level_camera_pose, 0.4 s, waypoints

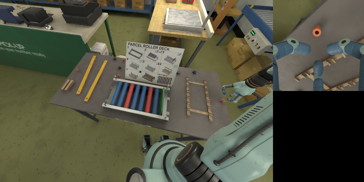R 635 570 284, -1 100 0, -99 -1 -14, 29, tips 0 -23 132, 20 12 133, -20 11 133. Base. Head 1 60. Camera 645, 0 87 50, 100 0 0
R659642321499600500401499486029t500500500i500500500m500500500 B500500500 E500500

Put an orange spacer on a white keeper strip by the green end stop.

R661659318500600500401500487030 E499500
